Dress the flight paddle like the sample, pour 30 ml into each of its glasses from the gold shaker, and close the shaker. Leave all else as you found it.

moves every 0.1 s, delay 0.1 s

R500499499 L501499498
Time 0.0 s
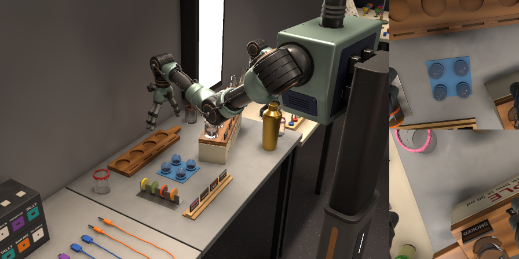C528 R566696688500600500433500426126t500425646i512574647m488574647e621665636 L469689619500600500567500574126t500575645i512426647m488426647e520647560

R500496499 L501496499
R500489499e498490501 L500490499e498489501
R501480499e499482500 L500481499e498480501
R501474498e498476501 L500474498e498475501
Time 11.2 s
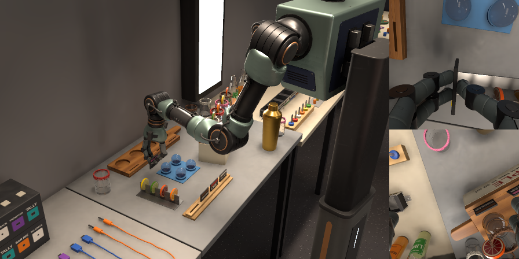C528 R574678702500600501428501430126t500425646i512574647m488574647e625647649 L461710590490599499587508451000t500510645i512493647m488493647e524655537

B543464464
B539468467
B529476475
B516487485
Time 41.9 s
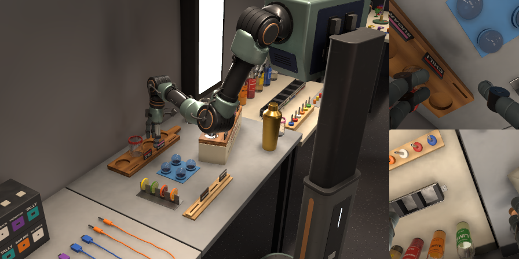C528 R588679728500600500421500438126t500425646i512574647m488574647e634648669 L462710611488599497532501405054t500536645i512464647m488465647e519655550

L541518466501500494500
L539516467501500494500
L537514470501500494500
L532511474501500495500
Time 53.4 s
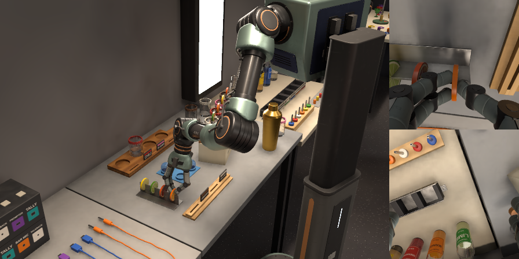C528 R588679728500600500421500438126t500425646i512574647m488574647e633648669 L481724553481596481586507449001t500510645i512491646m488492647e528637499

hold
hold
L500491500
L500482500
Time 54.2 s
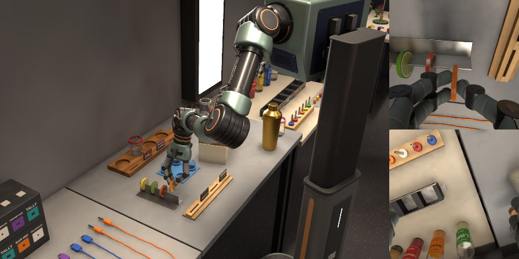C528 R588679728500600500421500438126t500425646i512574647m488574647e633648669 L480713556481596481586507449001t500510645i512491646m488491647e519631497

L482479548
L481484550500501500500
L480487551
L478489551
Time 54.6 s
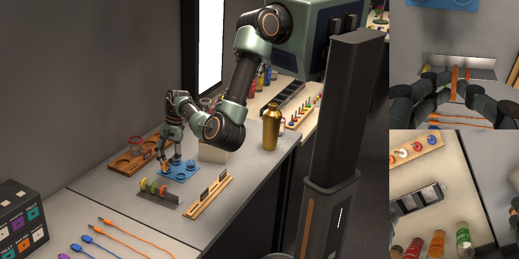C528 R588679729500600500421500438126t500425646i512574647m488574647e633648669 L471706577481596481585507448001t500510645i512491646m488491647e521647518

L476491551500501501500
L476492551
L475493551500502500500
L475493551
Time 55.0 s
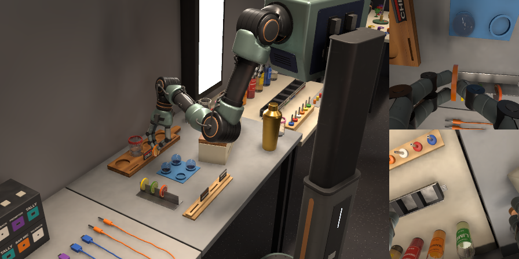C528 R588679728500600500421500438126t500425646i512574647m488574647e633648669 L462703596481596481585507448001t500510645i512491646m488491647e520654539

L475493550
L475493551501501501500
L476494549
L476495549
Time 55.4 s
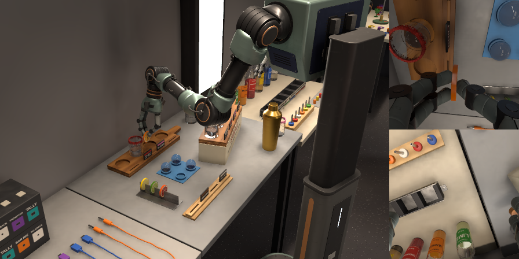C528 R588679729500600500421500438126t500425646i512574647m488574647e634648669 L451701618481596482584506446001t500510645i512491646m488491647e514653565

L478499545
L482505537
L489511523
L496513509
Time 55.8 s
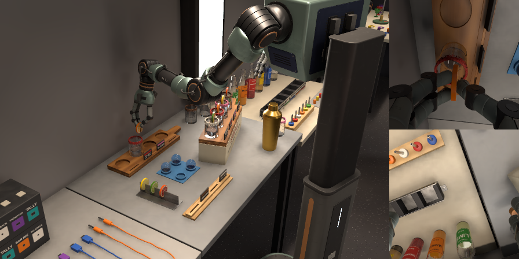C528 R588679729500600500421500438126t500425646i512574647m488574647e634648669 L442702637481596482584507446001t500510645i512491646m488491647e507641588

L500509499
hold
hold
L501499499500501500500
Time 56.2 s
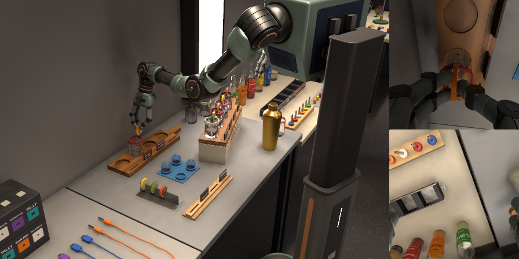C528 R588679728500600500421500438126t500425646i512574647m488574647e634648669 L442705637480596482584507446001t500510645i512491646m488491647e507641588

hold
hold
L501501499500499500500
L501502498
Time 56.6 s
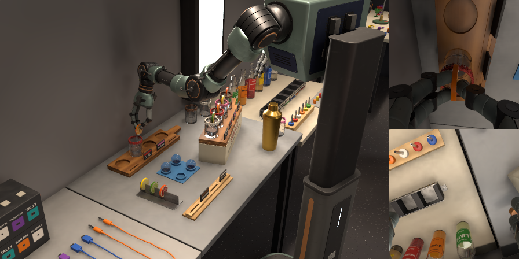C528 R588679729500600500421500438126t500425646i512574647m488574647e634648669 L442705637480596482584507446001t500510645i512491646m488491647e507641588

L501502499500499501500
L500502499500499501500
L501505499500499500500
L501507499
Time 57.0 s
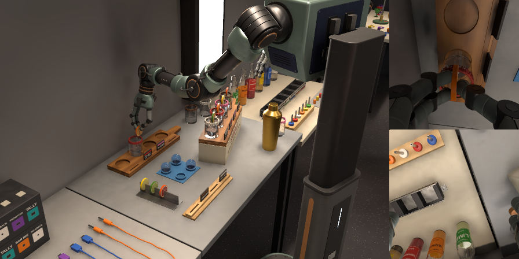C528 R588679728500600500421500438126t500425646i512574647m488574647e634648669 L441707637480596482584507447001t500510645i512491646m488491647e507640589

L501508499
L501507499
L501507499t500494498m500506498
L501507499
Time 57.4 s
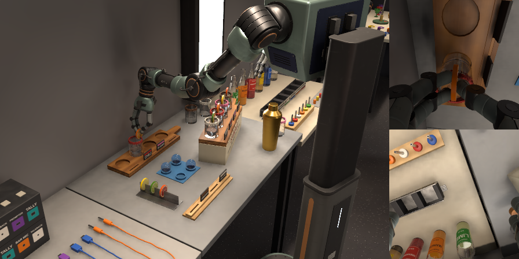C528 R588679729500600500421500438126t500425646i512574647m488574647e634648669 L442710637480596481585507447001t500510645i512491646m488491647e506640589

L501506499
L500504499
L500502499
hold
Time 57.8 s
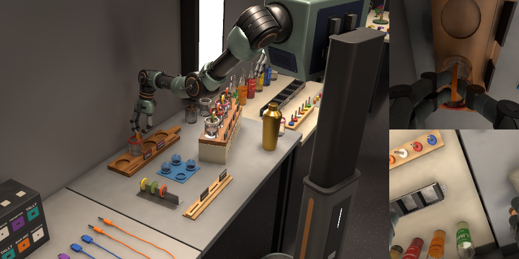C528 R588679729500600500421500438126t500425646i512574647m488574647e634648669 L441713637480596482585507447002t500510646i512491646m488492647e506639590

hold
hold
hold
Lt500495498i500504499m500504498
Lt500498499i500501499m500501499
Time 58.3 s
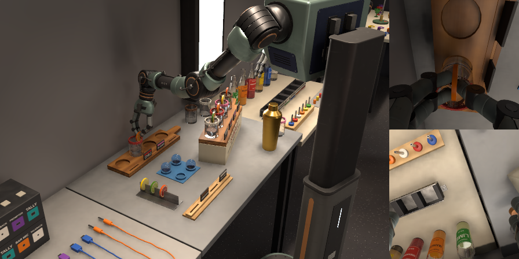C528 R588679729500600500421500438126t500425646i512574647m488574647e634648669 L441713637480596482585507447002t500510646i512491646m488492647e506639590

Lt500501500i500499500m500499500
Lt500502500i500498500m500498500
Lt500503500i500497500m500497500
Lt500504500i500496500m500496500
Lt500505500i500495500m500494500
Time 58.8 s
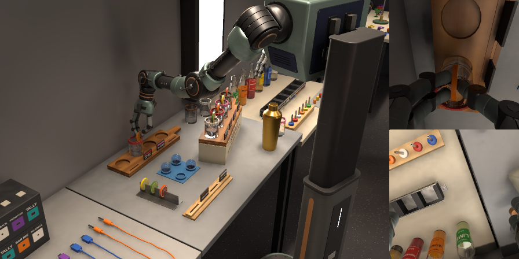C528 R588679729500600500421500438126t500425646i512574647m488574647e634648669 L441713637480596482585507447007t500513646i512488647m488489647e506639590

hold
Lm500497500
hold
hold
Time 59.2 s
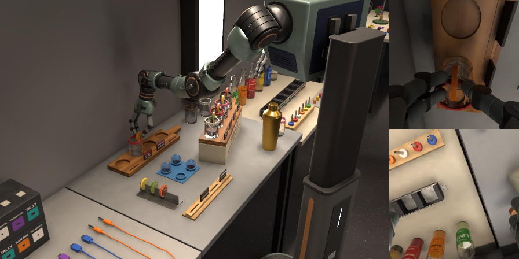C528 R588679729500600500421500438126t500425646i512574647m488574647e634648669 L441713637480596482585507447016t500517646i512484647m488484647e506639590

hold
L501489499t500501500i500499500m500499500
L503480498
L510476491502500499500
L520479482503500498500
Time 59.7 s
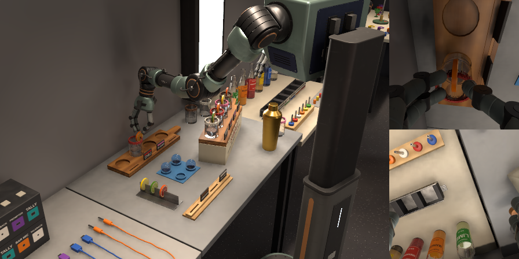C528 R588679729500600500421500438126t500425646i512574647m488574647e634648669 L443707636481597483585507447018t500518646i512483647m488483647e508642587

L532490473505500497500
L540500467506499496500
L544506465506499496500
L545507466506500496500
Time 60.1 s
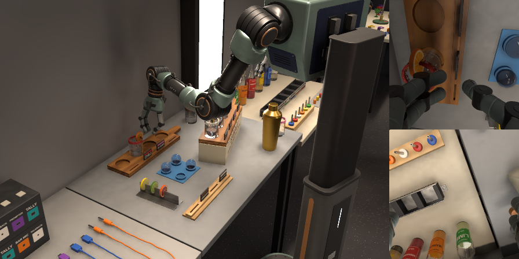C528 R588679728500600500421500438126t500425646i512574647m488574647e634648669 L458705624485598491585508448018t500518646i512483647m488483647e518654568

L547508468505501496500
L547508470505500496500
L548508470505500496500
L548508470505500496500
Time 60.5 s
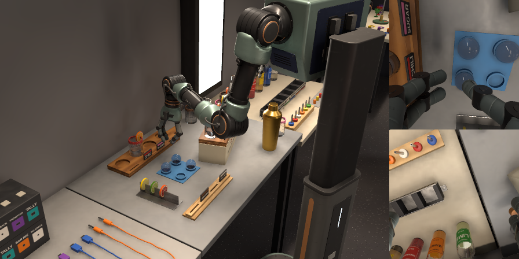C528 R588679729500600500421500438126t500425646i512574647m488574647e634648669 L478709611490599498585508448018t500518646i512483647m488483647e531658549

L548508470505501497500
L548508471505501497500
L549509471505500496500
L549509472505500496500
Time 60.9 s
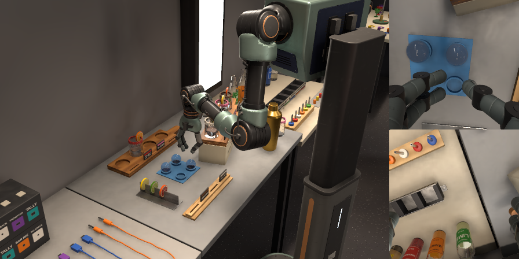C528 R588679728500600500421500438126t500425646i512574647m488574647e633648669 L499713599495600506585508448018t500518646i512483647m488483647e547657530

L547509474505500497500
L547510474505500497500
L543509476504500497500
L537508479504500497500
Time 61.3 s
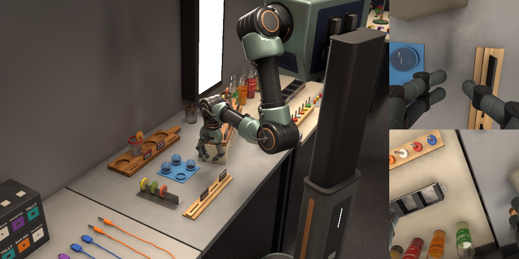C528 R588679728500600500421500438126t500425646i512574647m488574647e633648669 L516716590498599512585508449018t500518646i512483647m488483647e561651520

L527506485
L518504490502500499500
L508502496
hold
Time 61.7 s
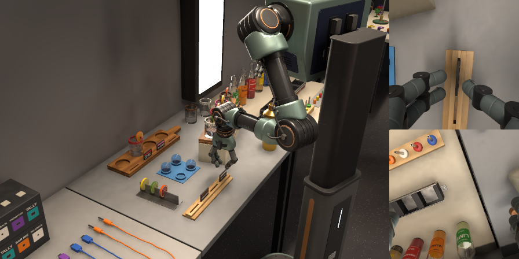C528 R588679729500600500421500438126t500425646i512574647m488574647e633648669 L526719585500599516586508449018t500518646i512483647m488483647e572644514

L500500499
hold
hold
hold
L501508499
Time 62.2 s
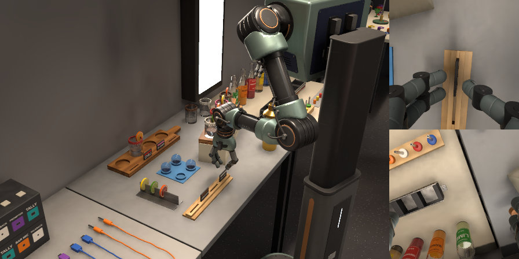C528 R588679729500600500421500438126t500425646i512574647m488574647e633648669 L526719585501599516586508449018t500518646i512483647m488483647e573644513

L500518499
L500522499
L500521499
L501515499
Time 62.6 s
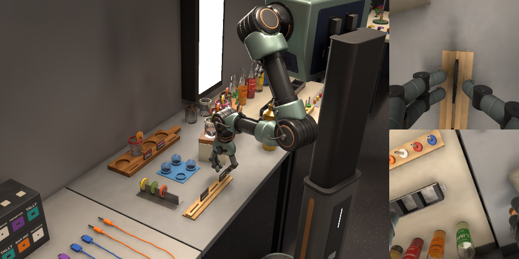C528 R588679729500600500421500438126t500425646i512574647m488574647e633648669 L526725585501599516586508449018t500518646i512483647m488483647e572645515

L501510499
L500505499
hold
hold
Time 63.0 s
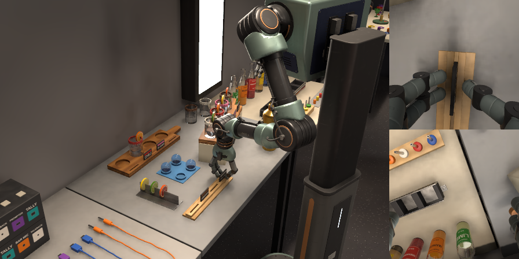C528 R588679729500600500421500438126t500425646i512574647m488574647e633648669 L526730585501599516586508449018t500518646i512483647m488483647e571646516

hold
Lt500494500i500505500m500506500
hold
Lt500494500i500505500m500506500
Lt500494500i500505500m500506500
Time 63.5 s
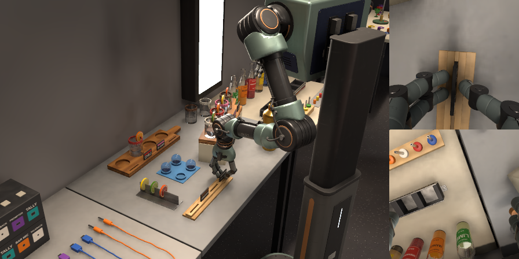C528 R588679729500600500421500438126t500425646i512574647m488574647e633648669 L526730585500599516586508449008t500513646i512488647m488488647e571646516

Lt500494500i500505500m500506500
Lt500494500i500505500m500506500
Lt500500499i500506499m500502499
Lt500496498i500503499m500504498
